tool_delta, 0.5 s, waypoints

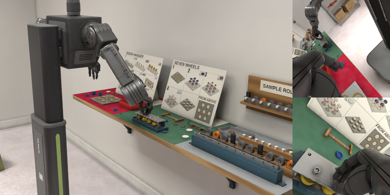R -1 574 1779, 0 100 0, 91 0 42, 3, tips 12 30 104, 20 46 105, 5 45 106, -8 36 47, -19 35 43. L -331 466 2182, 0 100 0, -50 0 86, 74, tips 13 3 105, 20 -82 107, 5 -85 105, -8 -34 55, -18 -33 50. Base. Camera 640, 0 27 96, 100 -1 0

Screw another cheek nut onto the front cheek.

R482509479500500495511t500494500i500507500m500507500r500500501l500499502 L451401542500500468462t500482500i500519499m500524500r500500499l500500500 B500500500
